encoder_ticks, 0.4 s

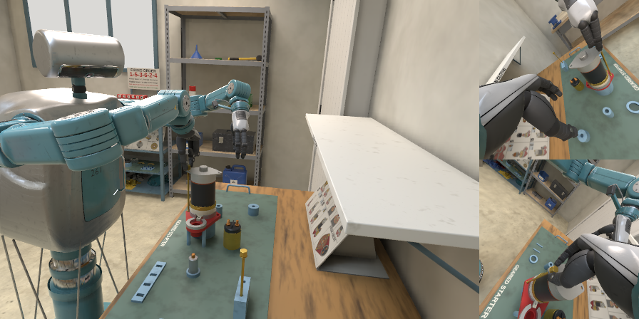R joints 112 27 -85 111 100 -59 6, 416 22 1035, 0 -1 -100, 17 98 -1, 9, tips 15 30 125, 15 64 126, 6 43 74. L joints 102 46 -72 90 106 -75 -25, 545 171 1048, 1 0 -100, -34 94 0, 71, tips 16 -4 124, 24 -90 125, 7 -90 125. Torso joints 240. Base. Camera 689 -817 1327, -13 95 -30, 99 15 4
3324,2360,1081,3314,3185,1372,2113,9,15,30,125,15,64,126,6,43,74,3205,2572,1233,3077,3257,1193,1765,71,16,-4,124,24,-90,125,7,-90,125,240,0,0,2048

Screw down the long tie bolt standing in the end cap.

3192,2260,1223,3106,3369,1136,1561,0,16,43,121,17,51,122,6,43,72,3206,2571,1233,3078,3257,1193,1766,71,15,-4,124,23,-89,125,7,-91,125,240,0,0,2048
